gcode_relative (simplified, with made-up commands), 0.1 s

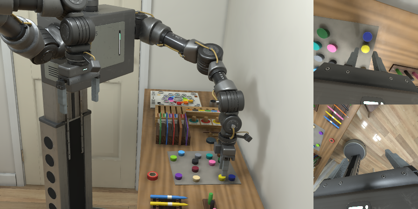R 360 -349 406, 0 0 -100, 0 -100 0, 110. L 617 141 50, 0 0 -100, 60 -80 0, 40. Base. Camera 1106 -1029 833, -53 75 -39, 81 59 5

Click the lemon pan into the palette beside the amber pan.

T2 G91 G1 X0.2 Y0.6 Z-5.8
